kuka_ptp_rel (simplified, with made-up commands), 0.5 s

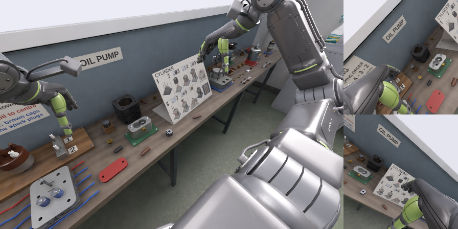R joints 5 88 40 105 91 -98 14, 362 -472 371, 0 0 -100, 100 0 0, 96, tips 15 -12 123, 21 106 124, 4 106 125, -13 107 122, -28 104 102. L joints 91 18 -63 103 62 -100 60, 479 -5 304, -1 0 -100, -96 27 1, 96, tips 15 12 123, 21 -106 124, 4 -106 125, -13 -107 122, -28 -104 102. Torso joints 398. Base. Head -39 43. Camera 85 -56 572, 56 -46 -68, -63 -77 0

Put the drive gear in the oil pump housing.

R: PTP_REL {A1 0.06, A2 0.03, A3 0.06, A4 0.19, A5 0.04, A6 -0.09, A7 0.18}
L: PTP_REL {A1 -0.02, A2 0.17, A3 0.08, A4 0.21, A5 0.06, A6 -0.03, A7 0.04}
SET_base({forward 2.2, left -107.9, turn_left 2.43})
